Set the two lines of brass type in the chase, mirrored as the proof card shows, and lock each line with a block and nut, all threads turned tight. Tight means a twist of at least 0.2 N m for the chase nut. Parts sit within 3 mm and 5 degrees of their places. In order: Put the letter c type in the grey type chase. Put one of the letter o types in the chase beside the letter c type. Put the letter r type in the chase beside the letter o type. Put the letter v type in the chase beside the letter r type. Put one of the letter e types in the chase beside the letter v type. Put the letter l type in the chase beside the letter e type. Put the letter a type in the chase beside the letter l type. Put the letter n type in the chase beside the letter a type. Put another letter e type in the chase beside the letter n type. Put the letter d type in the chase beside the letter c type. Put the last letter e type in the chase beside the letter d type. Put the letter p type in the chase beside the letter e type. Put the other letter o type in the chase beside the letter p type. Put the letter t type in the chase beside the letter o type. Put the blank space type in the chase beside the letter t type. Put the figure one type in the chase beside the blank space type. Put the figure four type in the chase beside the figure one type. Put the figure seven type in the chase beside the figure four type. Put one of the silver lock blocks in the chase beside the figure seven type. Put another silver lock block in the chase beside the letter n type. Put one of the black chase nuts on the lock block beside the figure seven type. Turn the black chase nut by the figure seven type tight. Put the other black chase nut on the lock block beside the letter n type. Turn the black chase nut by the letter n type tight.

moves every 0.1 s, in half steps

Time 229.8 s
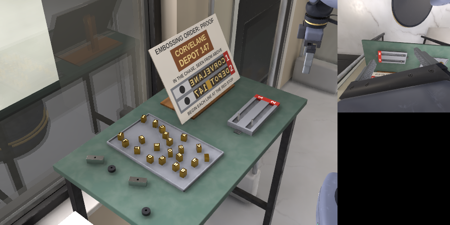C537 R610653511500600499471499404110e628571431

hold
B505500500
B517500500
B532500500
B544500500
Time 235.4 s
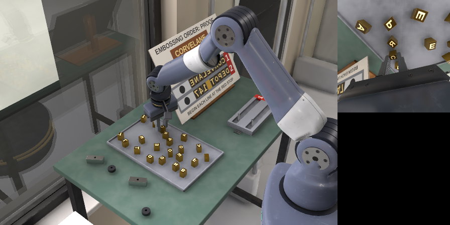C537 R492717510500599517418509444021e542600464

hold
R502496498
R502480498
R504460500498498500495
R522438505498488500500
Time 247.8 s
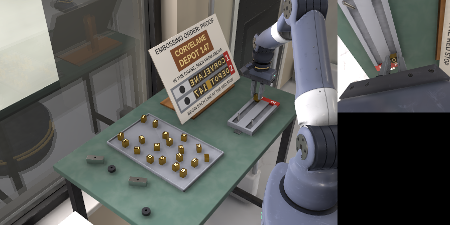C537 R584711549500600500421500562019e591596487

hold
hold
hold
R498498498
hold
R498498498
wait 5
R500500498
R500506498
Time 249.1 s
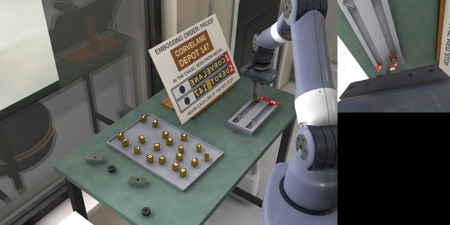C537 R584711549500600500421500562019e591596487

R502510498
R502510500
R502510500
R500510500
R500508500
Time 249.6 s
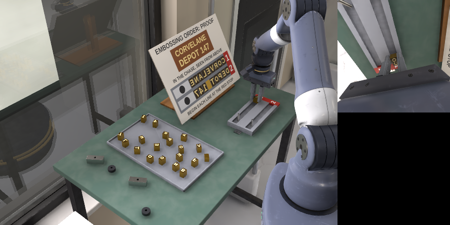C537 R584715549500600500421500562019e591597489

R502506500
R502506502502500500510
R502504502502500500508
R502500498500500500500
hold
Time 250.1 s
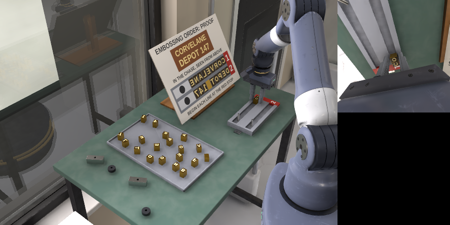C537 R585716550500600500421500562027e591598489

hold
hold
R498486500
R492472496500500500505
R467466480500498500500
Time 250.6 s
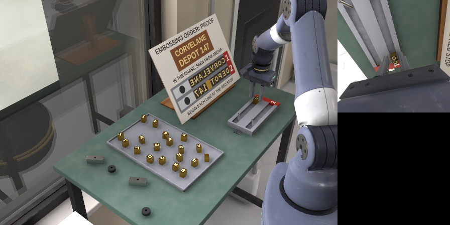C537 R583712549500600500421500562032e591597488

R434468462500494500500
R395478442500492500500
R366492426500490500500
R352500418500490500500
R350500415500490502500
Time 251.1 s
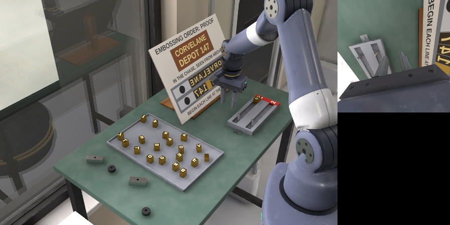C537 R550709531500600500416500555032e576590477

R350498415500488502500
R350500417500488502500
R350500417498488502500
R354500420498490500500
R372500427500490500500
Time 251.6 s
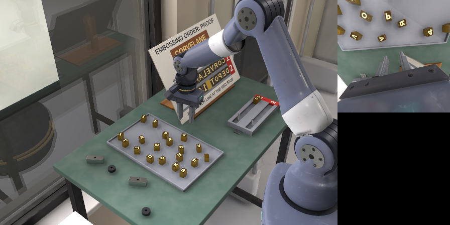C537 R514709511501600500411500546032e556591466

R393500440500492502500
R428504460498494502500
R459508480
R484510491
R496508498500500502500
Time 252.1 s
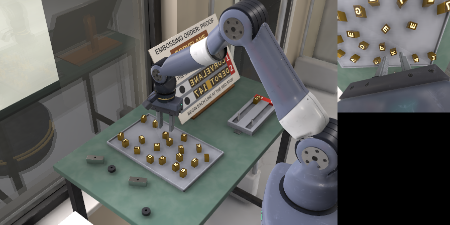C537 R497710501500600500409500542032e547595462

R502506500
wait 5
R502498500
hold
R504498500
hold
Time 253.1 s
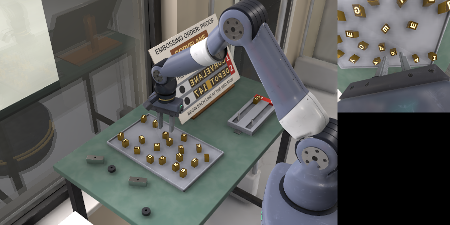C537 R497711501500600500409500542032e547595462

hold
hold
R502508500
R502516500
R502522500
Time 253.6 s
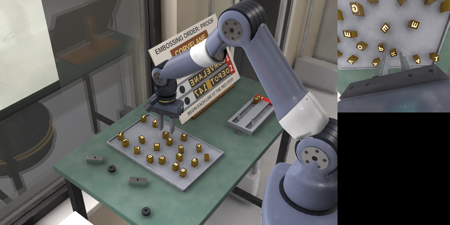C537 R497713501500600500409500542032e546596463

R502524498
R502518498
R502510500500500500484
R502502500
hold
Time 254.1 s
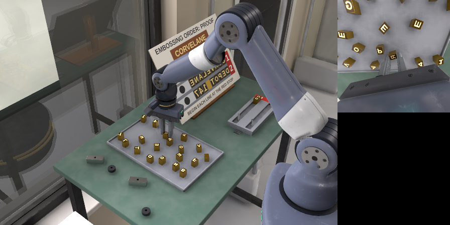C537 R497717501500600500409500542020e544598464

hold
R500496498
R500482498500500500495
R504466500
R516450507500488500500
R531444516500470500500
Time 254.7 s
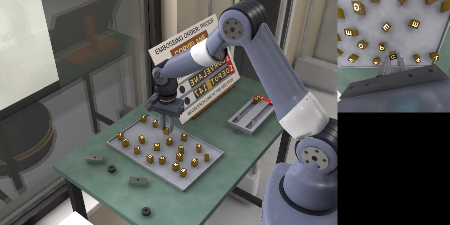C537 R498712501500600500409500541019e547595463

R560460531500442500500
R590484545500416500500
R603496552500402500500
R607498554502396498500
R603498554502396498500
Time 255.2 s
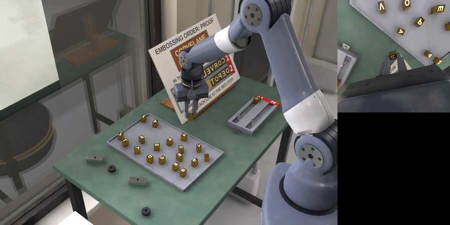C537 R521706514499600500407499463019e561589467

R605498554500396498500
R605498554500396498500
R605500554502396498500
R605500554502396500500
R605498554502396498500
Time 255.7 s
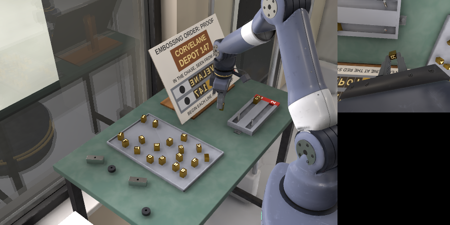C537 R547706527500600500470499405019e575588474

R605498554502396498500
R605500554500394498500
R599500552500402498500
R586500545502414498500
R562508532502436498500
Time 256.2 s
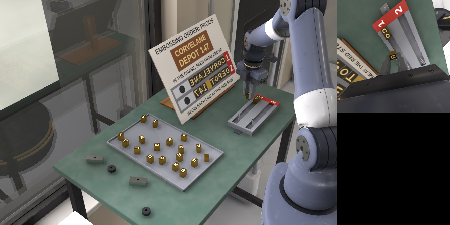C537 R576706543500600500566500425019e587591481

R537524518500462500500
R516530507500482500500
R504524502
R500514498
hold
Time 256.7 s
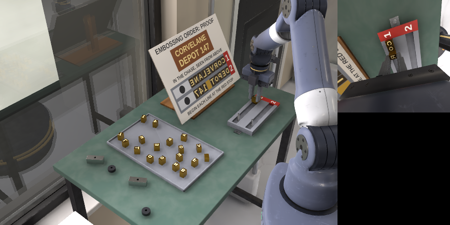C537 R582712546500600500579500438019e589594486

hold
hold
hold
hold
R498500498
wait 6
R500500500
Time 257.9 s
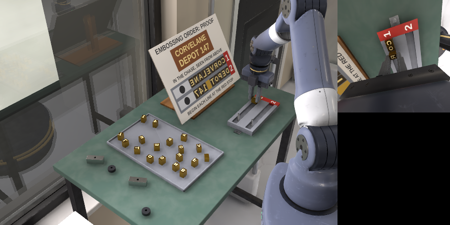C537 R581712546500600500578500438019e589594486

R500504500
R502508500
R502508500
R502508500
R502510500
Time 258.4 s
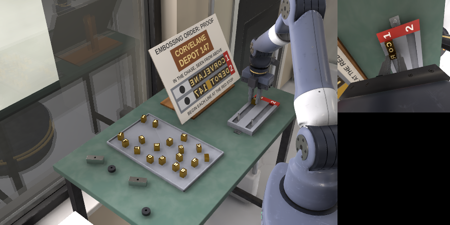C537 R582714546500600500578500438019e589596487

R502508500
R502506500
R502504500500498500510
R500500500500498500508
hold
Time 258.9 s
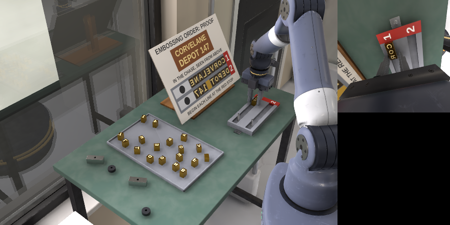C537 R582716547500600500579500439027e589597488

hold
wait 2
R500486498
R496474494500502500505
R479466475500508500500
R457466451500516500500
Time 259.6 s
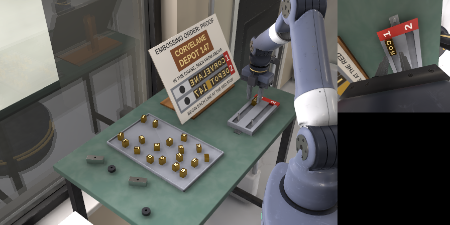C537 R581713546500600500578500437032e589594485

R428478424502526500500
R409492403500534500500
R402498392500536500500
R402500390500536500500
R400500390498536502500
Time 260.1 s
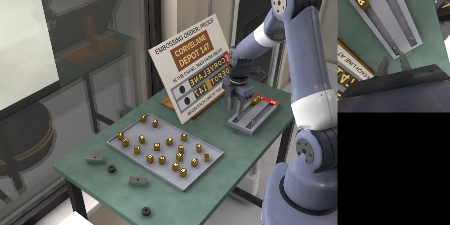C537 R557709519501600501555500416032e577584469

R400500390498536502500
R402500392500536502500
R404500396500536502500
R413500407498532502500
R428500422498526502500
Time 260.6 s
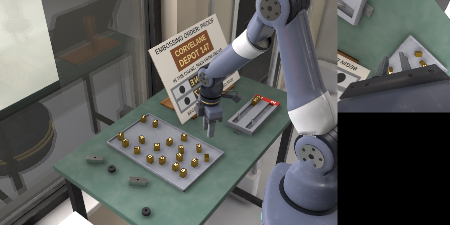C537 R531709490501600501524501403032e565581455

R453504447498516502500
R474508472498508500500
R489510489498504500500
R496510496
hold
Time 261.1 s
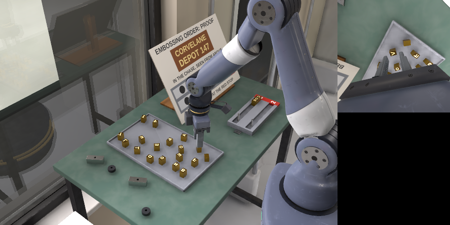C537 R524711483501600500516500401032e560582453

hold
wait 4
R502500500
R504500502
hold
hold
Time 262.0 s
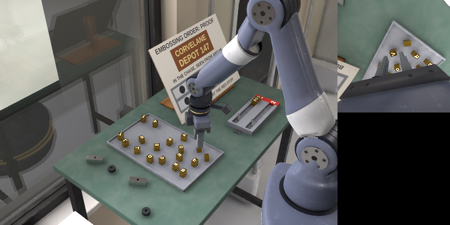C537 R524711483500600500516500401032e560582453

hold
R500508500
R500516502
R500522502
R500524500
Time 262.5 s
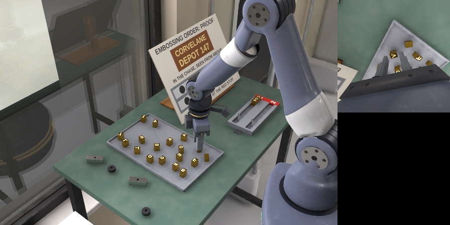C537 R524715483501600500516500401032e558584455

R500518500
R500510500500500502484
hold
R502500500
R502500500
R502498500
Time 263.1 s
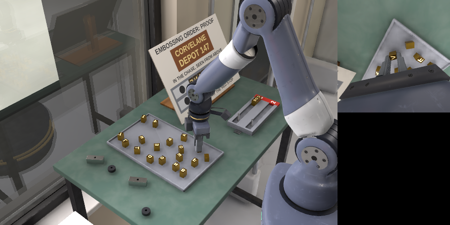C537 R524717483500600500516500401019e557585456

R502484500500500500495
R504466502
R513450511500496500500
R528444528500490498500
R555460559500478498500
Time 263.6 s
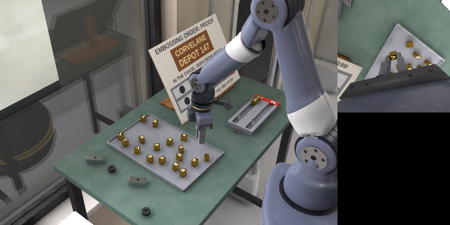C537 R526709485500600500518500402019e564580453

R581484587500470500500
R596498602502464500500
R602500606502462498500
R600500608502462498500
R602500608502460498500
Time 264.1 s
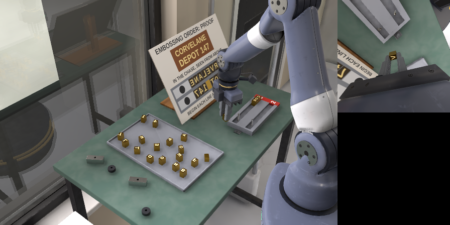C537 R551706513500600499550500414019e576582465

R602500606502460498500
R598500604500462498500
R587500593500468498500
R572502576502472500500
R549516551502480500500
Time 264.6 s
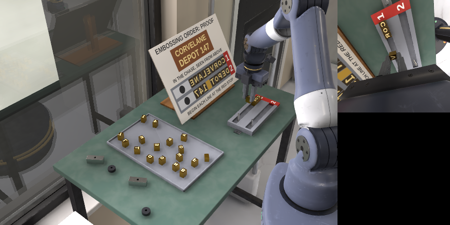C537 R576706539500600499576500435019e587589479

R526530528502490498500
R509530513
R502522502
R500510500
R500502498
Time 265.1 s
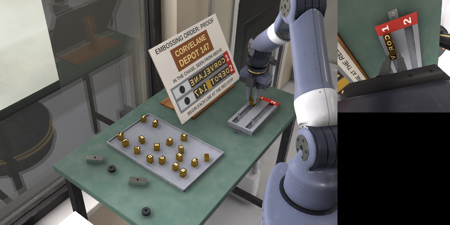C537 R579712543500600500579500438019e588593484

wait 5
R498498498
hold
hold
hold
R500502500
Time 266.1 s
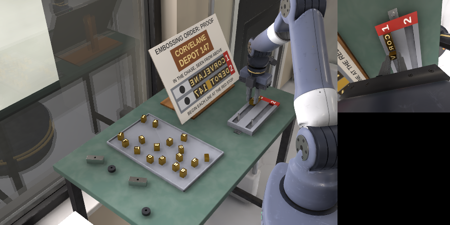C537 R579712543500600500579500438019e588593484

R502506500
R502508500
R502508500
R502510502
R502510502
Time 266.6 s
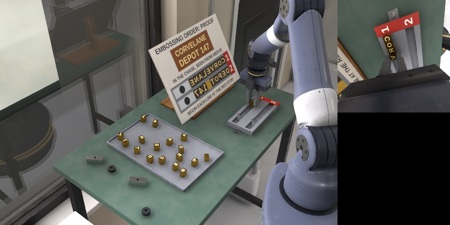C537 R579715544500600500578500438019e588595486

R502508500
R502506500
R502504500500500502510
R500502500500500502508
R500500500500500500500
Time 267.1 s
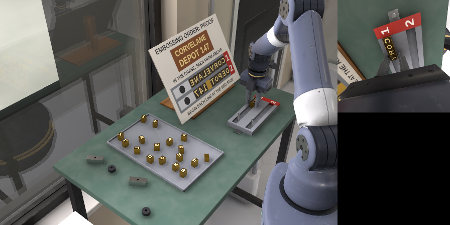C537 R580716544500600500579500438027e588596487

hold
hold
hold
R498482496
R490462493500500500505
R459442480500502500500
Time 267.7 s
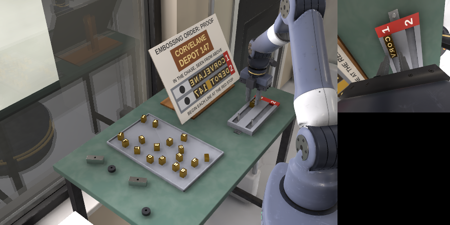C537 R579714544500600500579500438027e588594485

R424432464500506500500
R391446448500510500500
R369470437500512500500
R360488432500514500500
R358498432498514502500
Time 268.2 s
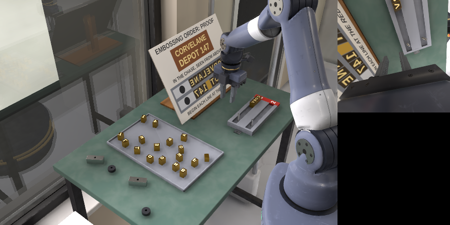C537 R553701531501600501573500432032e575586471

R358500432498512502500
R359500434500512502500
R359500434500514502500
R357500434498514502500
R357500434498514502500
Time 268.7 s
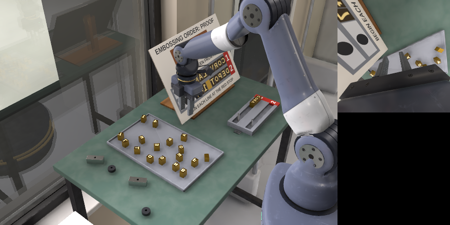C537 R511701511501600500563500422032e557589464

R359502434500512502500
R371504439500512502500
R385510445500510502500
R414528459500508502500
R445544475
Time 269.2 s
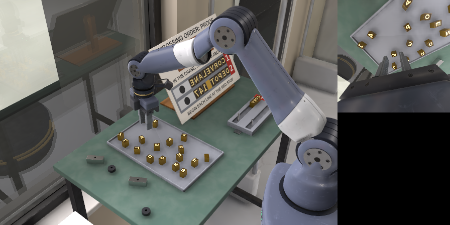C537 R478704495500600500555500416032e539599458

R475542489498502502500
R492528496
R500512500
R502504500500500500500
hold
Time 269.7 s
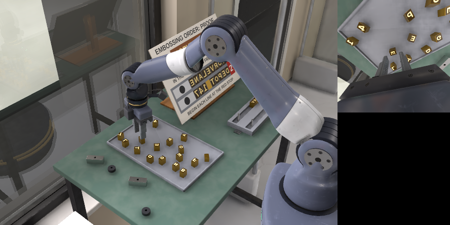C537 R474711494500600499554500416032e535604459

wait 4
R504498500
hold
hold
hold
R502506500
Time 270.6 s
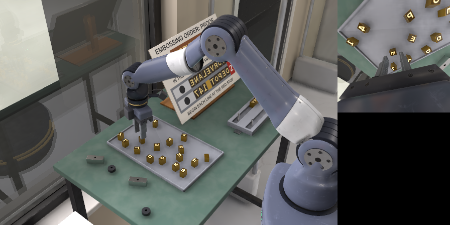C537 R475711494500600500554500416032e535604459

R502516500
R502522500
R502524500
R502518500
R502510500502500500484
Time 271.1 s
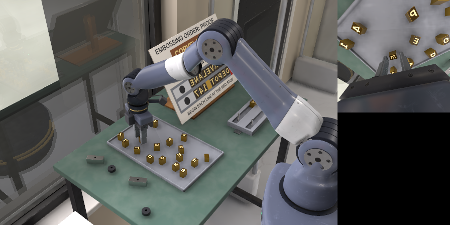C537 R475717494500600500554500416032e533607460

hold
hold
hold
R502496498
R502482498500500500495
R506466500
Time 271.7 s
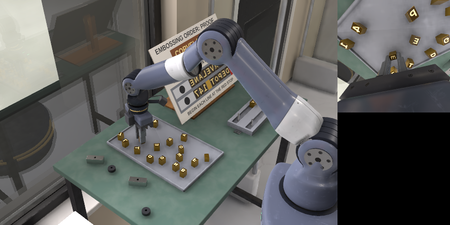C537 R475716494500600500554500416019e533606460

R520448507500498500500
R543442518500496500500
R586460539500492500500
R627484555498488500500
R649496564498486500500
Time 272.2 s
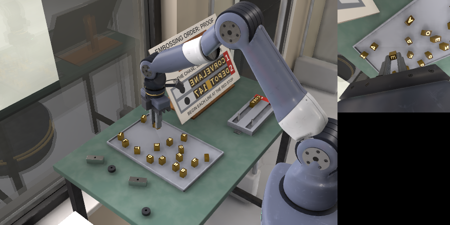C537 R492706502500600500559500419019e546595462

R654498569500486500500
R654498569502486498500
R656498569502486498500
R655498567502486498500
R655500567500486498500
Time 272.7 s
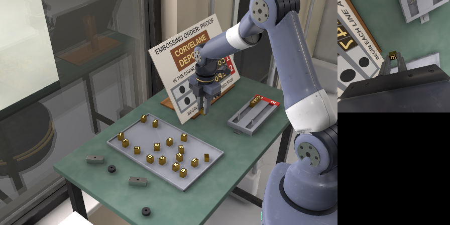C537 R534705521499600500569500428019e567588470

R654500569500484498500
R651500567500486498500
R635500560502488498500
R611502548502490498500
R574516534500492498500
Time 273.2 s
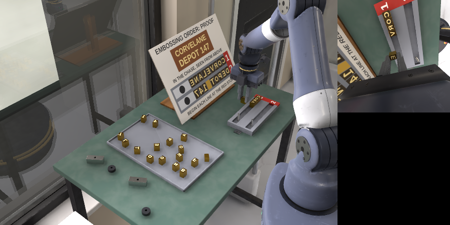C537 R572706537499600500577500437019e585588478

R539528518500496498500
R518530509
R504522502
hold
hold
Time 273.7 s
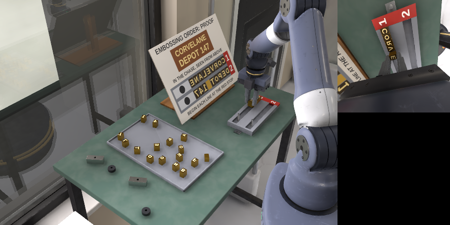C537 R577712540500600500579500438019e587592483

R500498500
hold
hold
hold
R498500498
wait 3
R500500500
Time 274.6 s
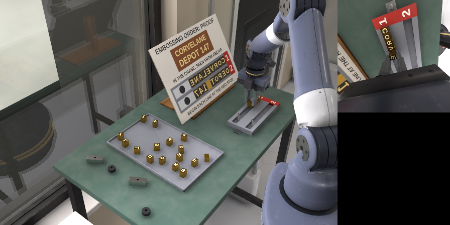C537 R577712540500600500579500438019e587592483

R502504502
R502508502
R502510500
R502510500
R502510500
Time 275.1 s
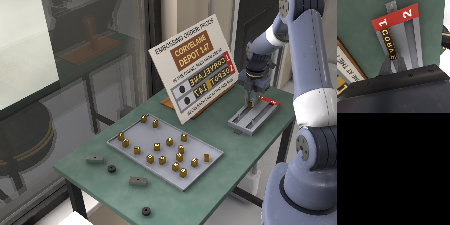C537 R577714541500600500579500438019e587593484

R502508500
R502506500
R502504502500500500510
R500502502500500500508
R500500498
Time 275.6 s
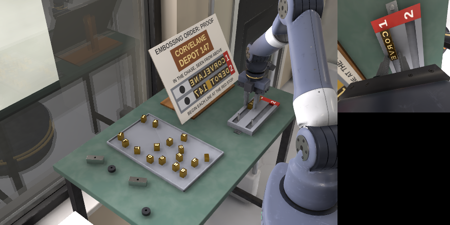C537 R578716541500600500579500438027e587595486

hold
hold
hold
R498482498502498500500
R488462493502496500505
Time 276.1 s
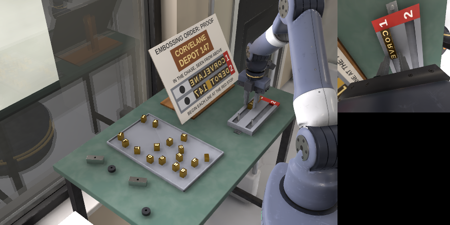C537 R577714541500600500579500439029e587594485

R455440479500484500500
R418432463498468500500
R383448447500454500500
R355470434500446500500
R346488429500444500500
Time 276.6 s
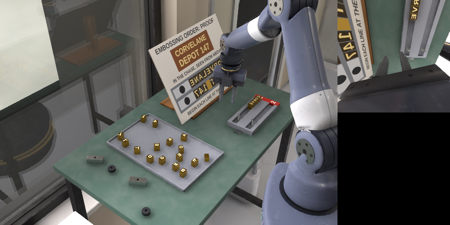C537 R548701528500600500596500472032e577586472

R344496429500442500500
R346500431498440502500
R346502431498442502500
R348502431500442502500
R348500431500442502500
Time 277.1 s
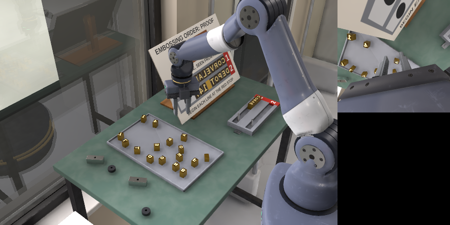C537 R510701511501600500598499522032e557589464

R346500431500442502500
R349500433500442500500
R357502438500446500500
R373510445498452502500
R408530459498466502500
